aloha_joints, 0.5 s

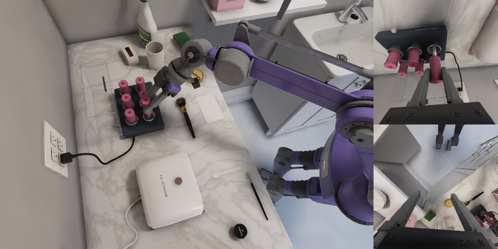R joints -8 22 49 -1 82 8, 477 -111 324, 0 0 -100, 0 100 0, 80. L joints 1 42 81 -32 56 56, 734 300 132, 45 45 -77, -71 71 0, 29. Torso joints 287. Camera 478 592 724, 16 -43 -89, -89 -46 6
[0.025, 0.729, 1.418, -0.562, 0.970, 0.976, 0.36, -0.140, 0.380, 0.847, -0.017, 1.435, 0.139, 1.00, 0.287]

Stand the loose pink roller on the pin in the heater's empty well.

[0.025, 0.735, 1.517, -0.561, 0.971, 0.975, 0.30, -0.140, 0.380, 0.847, -0.017, 1.435, 0.139, 1.00, 0.287]
